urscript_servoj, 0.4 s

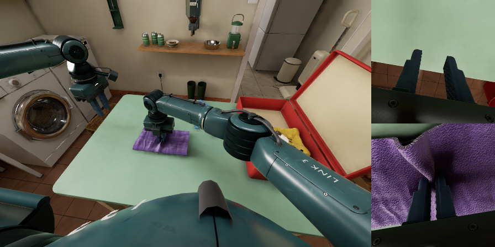R joints 73 -23 -90 39 76 -81 62, 466 170 20, 0 1 -100, 1 -100 -1, 8. L joints 109 65 -111 95 98 -86 -62, 463 380 168, -1 0 -100, -100 1 1, 31. Torso joints 378. Base. Head 9 46. Camera 109 12 507, 69 10 -72, 15 -99 0
servoj([1.2810, -0.4061, -1.5772, 0.6777, 1.3231, -1.4208, 1.0890]) # right
rq_move(236) # right
servoj([1.9106, 1.1366, -1.9441, 1.6580, 1.7053, -1.5048, -1.0885]) # left
rq_move(184) # left
set_torso([0.378])
set_base([0.000, 0.000, 0.0000])
set_head([0.1493, 0.8000])

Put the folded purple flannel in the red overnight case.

servoj([1.3039, -0.3938, -1.5606, 0.7111, 1.3278, -1.4496, 1.1050]) # right
rq_move(246) # right
